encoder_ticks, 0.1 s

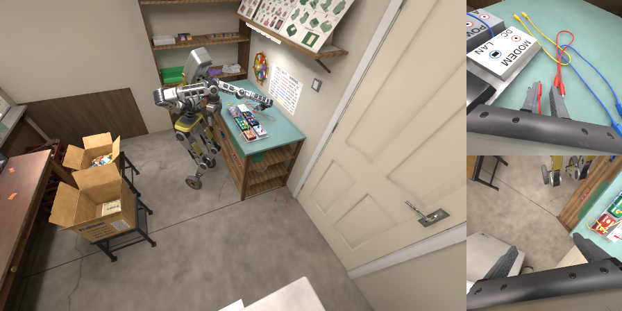R joints -16 135 39 99 -45 96 -147, 370 -283 1192, 0 0 -100, 0 100 0, 110. L joints 74 22 -123 6 -86 108 137, 433 485 841, -69 33 -64, 43 90 0, 23. Torso joints 396. Base. Camera 834 -1120 1882, -25 63 -73, 92 39 2
1870,3580,2487,3171,1535,3145,374,110,2885,2298,647,2121,1074,3281,3611,23,396,0,0,2048

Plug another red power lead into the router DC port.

1871,3580,2487,3171,1535,3146,375,110,2939,2373,612,2293,1117,3258,3699,23,395,0,0,2048
